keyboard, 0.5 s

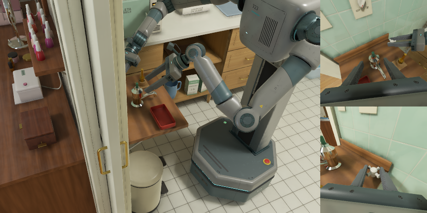R -194 959 1152, -48 41 -78, -84 3 54, 46. L -13 871 1026, -73 68 0, 0 0 100, 76. Camera 1858, 3 70 71, 100 -5 0

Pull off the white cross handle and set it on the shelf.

R> d3 s4 q1 j1 x10
